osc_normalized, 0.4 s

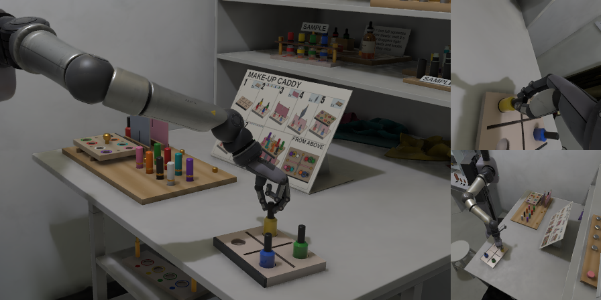R 223 -682 846, -1 0 -100, 33 -95 0, 8, tips 13 28 104, 20 48 105, 6 48 105, -8 36 47. Base. Camera -838 -1145 1327, 84 46 -30, 48 -88 2

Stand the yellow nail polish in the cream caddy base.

[-0.002, 0.003, -0.049, 0.000, 0.000, 0.000, 1.00, 0.000, 0.000, 0.000, 0.000, 0.000, 0.000, 0.000, 0.000, 0.000, 0.000, 0.000, 0.000, 0.000, 0.000, 0.000]
